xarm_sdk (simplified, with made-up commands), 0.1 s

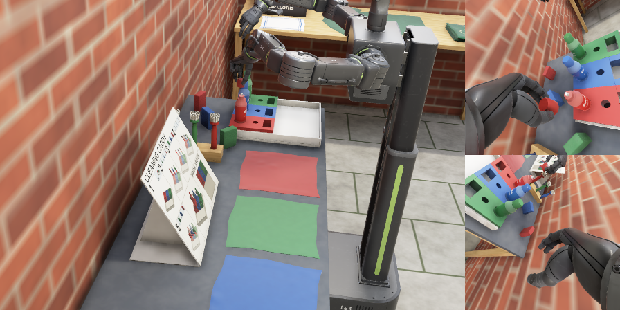R 546 -365 272, 40 -13 -91, 32 95 0, 50, tips 12 8 104, 20 71 106, 6 71 105, -8 34 55, -18 32 50. L 504 71 235, 10 7 -99, -64 77 -1, 20, tips 13 -22 104, 20 -55 106, 4 -54 105, -8 -37 47, -18 -35 43. Base. Camera 292 1920 996, 11 -86 -50, -99 -15 4
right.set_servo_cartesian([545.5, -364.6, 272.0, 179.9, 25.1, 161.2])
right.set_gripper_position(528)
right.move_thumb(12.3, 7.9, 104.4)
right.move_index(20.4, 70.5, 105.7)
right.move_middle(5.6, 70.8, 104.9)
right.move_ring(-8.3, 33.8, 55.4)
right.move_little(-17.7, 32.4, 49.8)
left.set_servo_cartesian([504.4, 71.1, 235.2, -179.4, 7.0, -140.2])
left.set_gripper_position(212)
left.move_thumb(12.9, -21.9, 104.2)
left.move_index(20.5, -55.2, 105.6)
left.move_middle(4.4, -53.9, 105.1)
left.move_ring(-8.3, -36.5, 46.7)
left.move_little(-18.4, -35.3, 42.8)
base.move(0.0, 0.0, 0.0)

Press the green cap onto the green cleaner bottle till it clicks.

right.set_servo_cartesian([545.4, -365.0, 271.8, 179.8, 25.1, 161.2])
right.set_gripper_position(532)
right.move_thumb(12.4, 7.3, 104.4)
right.move_index(20.4, 70.6, 105.7)
right.move_middle(5.6, 71.3, 105.6)
right.move_ring(-8.3, 33.7, 55.5)
right.move_little(-17.4, 32.5, 49.8)
left.set_servo_cartesian([503.0, 33.7, 217.3, -179.1, 6.8, -143.4])
left.set_gripper_position(53)
left.move_thumb(15.9, -50.4, 92.7)
left.move_index(17.5, -39.7, 99.6)
left.move_middle(4.4, -41.5, 99.6)
left.move_ring(-8.5, -35.9, 46.3)
left.move_little(-18.1, -35.3, 42.8)
base.move(0.1, -0.1, 0.0)
